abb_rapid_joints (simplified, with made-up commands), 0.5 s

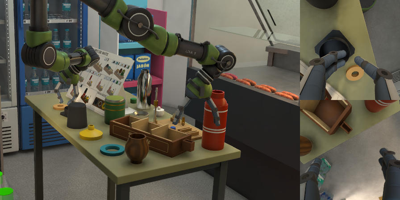R joints -15 51 25 10 -115 16, 629 -57 161, 0 0 -100, 100 0 0, 126, tips 0 -75 146, 12 74 147, -12 74 147. L joints 56 -9 96 -44 -108 -68, 154 497 66, -15 2 -99, -98 8 15, 19, tips 0 18 145, 12 -17 147, -12 -17 147. Torso joints 768. Base. Camera 250 -1534 666, 14 95 -28, 99 -13 5
T_ROB_R: MoveAbsJ [-14.8,51.1,25.2,10.4,-115.0,15.9], v10, fine, tool0;
T_ROB_R: g_MoveTo 126.1;
T_ROB_R: Set_thumb [0.0,-74.8,145.6];
T_ROB_R: Set_index [11.5,73.6,146.7];
T_ROB_R: Set_middle [-11.5,73.6,146.7];
T_ROB_L: MoveAbsJ [56.5,-9.1,95.9,-44.3,-108.5,-67.5], v10, fine, tool0;
T_ROB_L: g_MoveTo 18.6;
T_ROB_L: Set_thumb [0.0,18.5,145.2];
T_ROB_L: Set_index [11.5,-17.0,146.9];
T_ROB_L: Set_middle [-11.5,-17.4,146.6];
Set_torso [767.9];
Set_base [0.0,0.0,0.0];

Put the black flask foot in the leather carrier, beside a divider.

T_ROB_R: MoveAbsJ [-14.8,51.1,25.1,10.4,-115.0,15.9], v10, fine, tool0;
T_ROB_L: MoveAbsJ [56.1,-8.5,92.4,-44.6,-107.0,-65.9], v30, fine, tool0;
T_ROB_L: g_MoveTo 18.3;
T_ROB_L: Set_thumb [0.0,18.2,145.2];
T_ROB_L: Set_index [11.5,-17.1,146.8];
T_ROB_L: Set_middle [-11.5,-17.5,146.5];
Set_base [0.1,-0.1,0.0];
